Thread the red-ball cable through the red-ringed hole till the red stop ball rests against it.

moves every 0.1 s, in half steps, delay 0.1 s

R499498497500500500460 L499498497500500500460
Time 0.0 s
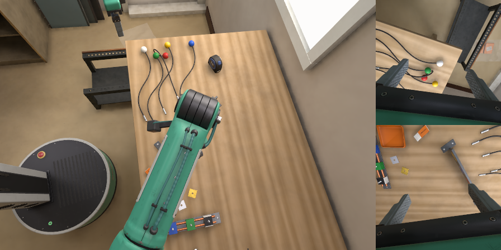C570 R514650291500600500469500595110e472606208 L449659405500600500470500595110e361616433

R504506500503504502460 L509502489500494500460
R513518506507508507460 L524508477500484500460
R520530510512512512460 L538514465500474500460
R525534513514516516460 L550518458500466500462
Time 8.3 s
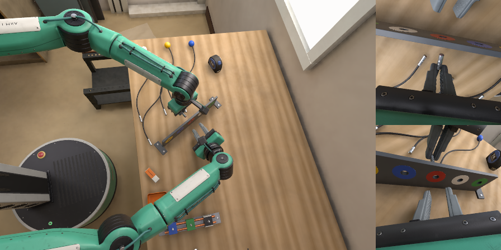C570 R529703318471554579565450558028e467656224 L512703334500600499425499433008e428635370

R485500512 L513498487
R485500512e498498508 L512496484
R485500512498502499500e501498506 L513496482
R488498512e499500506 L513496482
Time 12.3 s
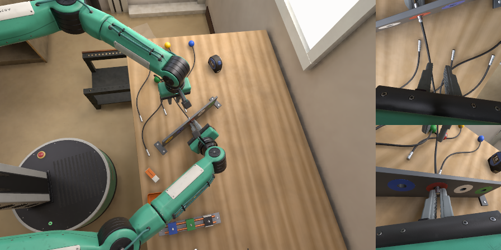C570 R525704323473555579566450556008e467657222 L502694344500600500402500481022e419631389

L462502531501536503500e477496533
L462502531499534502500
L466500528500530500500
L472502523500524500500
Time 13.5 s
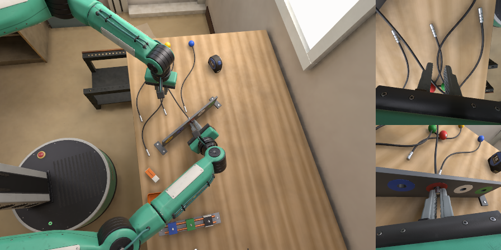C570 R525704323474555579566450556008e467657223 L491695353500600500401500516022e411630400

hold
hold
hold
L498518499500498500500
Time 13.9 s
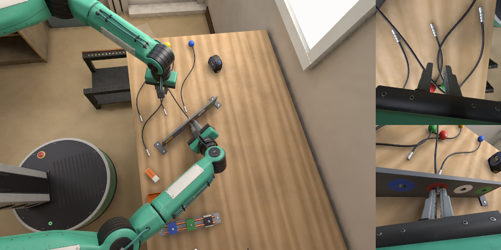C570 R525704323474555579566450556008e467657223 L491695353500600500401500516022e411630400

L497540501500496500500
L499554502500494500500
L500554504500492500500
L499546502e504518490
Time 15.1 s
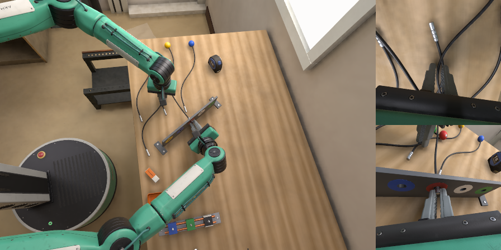C570 R525704323474555579566450556008e467657222 L491712354500600500401500511004e411639398

hold
hold
L493496493500494500500
L485494486501486498500
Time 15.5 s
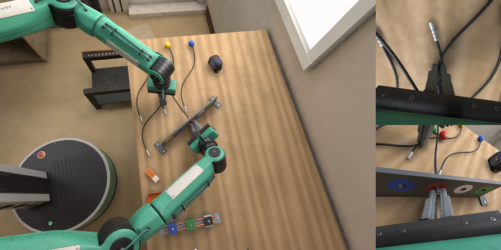C570 R525704323474555579566450556008e467657222 L491712353499600500400500509004e411639398

L480492483501480498500
L478492482500478500500
L483492482499482502500
L487494487500488500500
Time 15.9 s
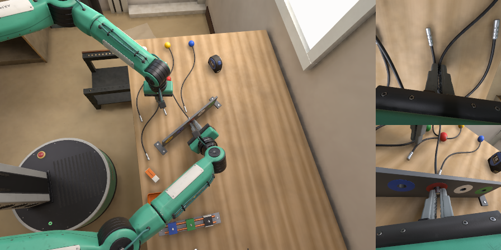C570 R525704323474555579566450556008e467657222 L487711350500600500400500495004e410639399

L493496493500492500500
hold
L498498499
hold
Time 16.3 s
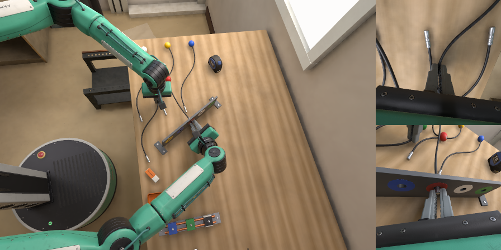C570 R525704323474555579566450556008e467657222 L486711349500600500400500491004e410639400

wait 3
L498498496
hold
L498498499
hold
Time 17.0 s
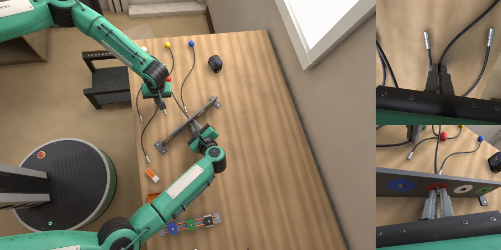C570 R525704323474555579566450556008e467657222 L486711349500600500400500492004e410639399

hold
R506498487
R516498474
R521496461499502502500
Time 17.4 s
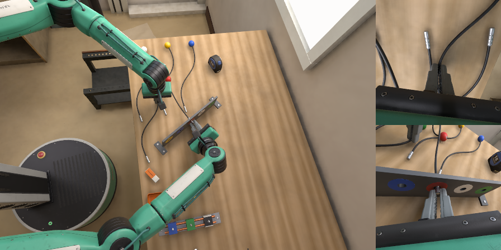C570 R526704322474555579566450556008e467657222 L486711349500600500400500492004e410639399

R522496453498506503500
R516498444495510504500
R507498439491514506500
R505498438490516508500
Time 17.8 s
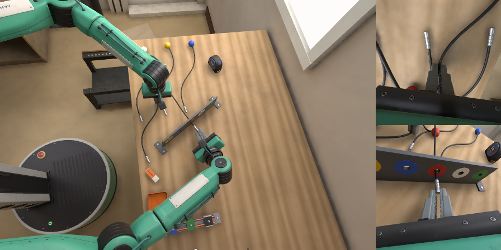C570 R531704311477556579570454554008e467657213 L486711349500600500400500492004e410639399

R505496438490518508500e498490442 L499496502
R505498438491518506500 L500494519500504500500
R505496438491516506500 L501490540500506500500
R504498439490516508500 L502490558500508500500
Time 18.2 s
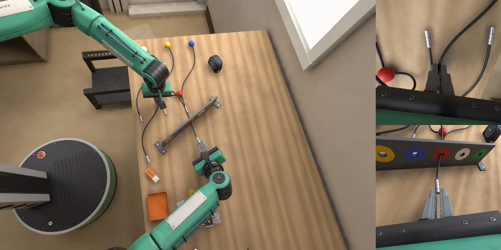C570 R532704296485561578581462546008e466655199 L487710353500600500400500494004e409638401

R504498439489516507500 L503490568500510500500e487492518
R505498438490516508500 L504494573500510500500e487488518
R505496438490516508500 L505498576500510500500
R505496438490516508500 L504504578500512500500
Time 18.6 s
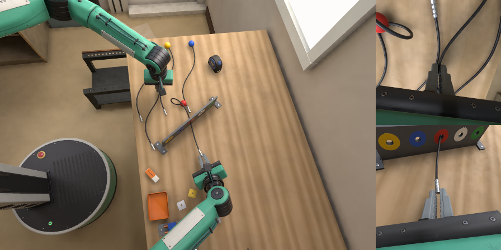C570 R534704285490565575587469539008e464653188 L488709366499600500400499500004e405636406

R505498442491516506500e495484466 L505506576501512498500
R503498453492514505500 L505510569501510498500
R503496464495510504500 L502514558500508500500
R500498481 L501514540500506500500
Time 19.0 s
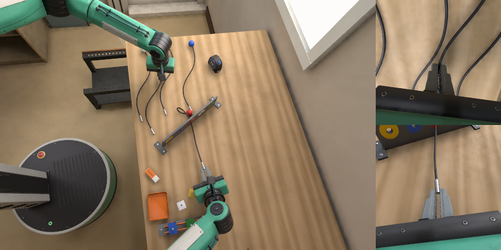C570 R535704273495569572592475530007e462650181 L490711381500600500400500508004e402637408

R499498494499502502500 L501510529
L501504514501502498500
hold
hold
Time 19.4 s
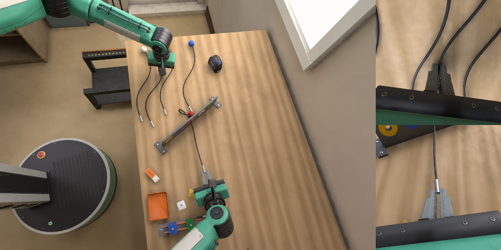C570 R535704272495570571593477529007e462649180 L490713386500600500401500511004e402638409

hold
hold
R503498488 L497498501500500500514
R509496475
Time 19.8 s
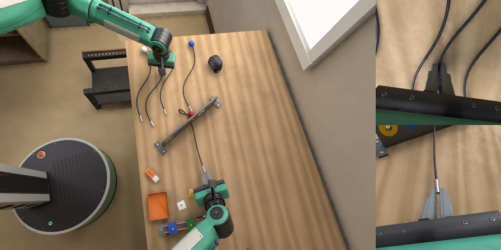C570 R536704272495570571593477529007e462649180 L490713386500600500401500511004e401638409

R513494463497500501500
R513494459 L498494499
R516494458 L498478499
R516494458499502502500 L498460499500500500522
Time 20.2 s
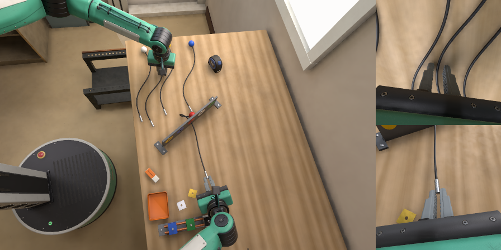C570 R539703264495571570593478530008e462649179 L490713386500600500401500511018e401637409

R516494458 L494444501e501470506
R515494457497500501500 L491434504
R515494457497500501500 L486422508
R515494457497502501500e507490507 L480416513
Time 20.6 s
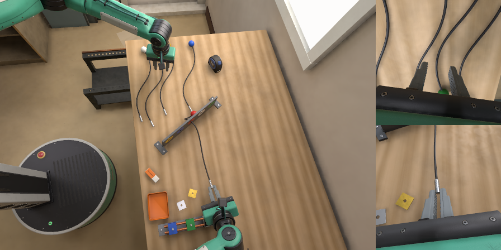C570 R543703255494572570593479529008e462648178 L489700387500600500401500511040e399630412

R516494458497502501500e508488510 L474414519
R515494457 L472416518
R515496457499500502500 L476432516
R515496457 L484450511
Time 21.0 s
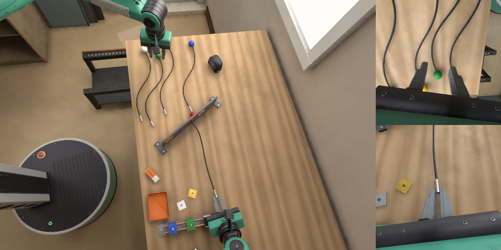C570 R546702247494572569594480529008e462646179 L484683391500600500401500511040e394623417

R511496462497500501500 L491472504
R510496464 L494490501
R507496469
R505498477
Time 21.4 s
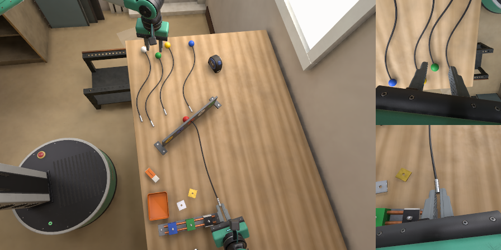C570 R549702240493573568594481529008e463646180 L483678392500600500401500511040e393622418

R501498487
hold
hold
hold
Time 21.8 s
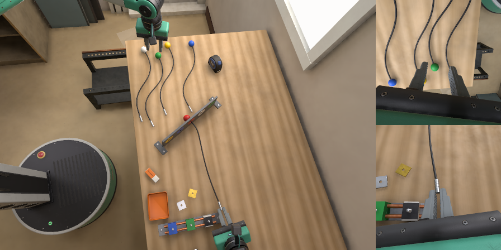C570 R549702238493573568594481529008e463646180 L483678392500600500401500511040e393622418

hold
hold
hold
hold
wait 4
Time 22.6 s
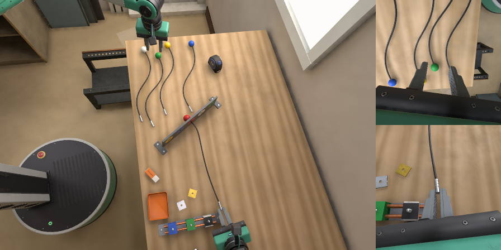C570 R549702238493573568594481529008e463646180 L483678392500600500401500511040e393622418

hold
hold
hold
hold
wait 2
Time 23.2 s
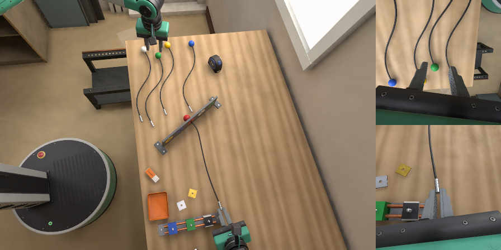C570 R549702238493573568594481529007e463646180 L483678392500600500401500511040e393622418

hold
hold
hold
hold
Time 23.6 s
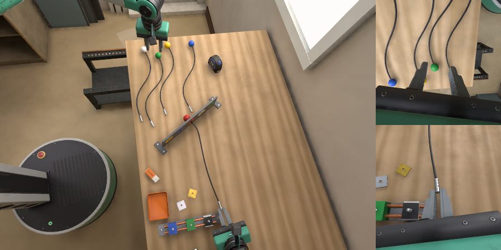C570 R549702238493573568594481529007e463646180 L483678392500600500401500511040e393622418

R499496494
hold
hold
hold
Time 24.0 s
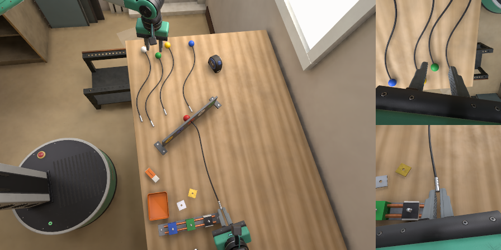C570 R549702238493573568594481529008e463646180 L483678392500600500401500511040e393622418

hold
hold
hold
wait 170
Re499518513
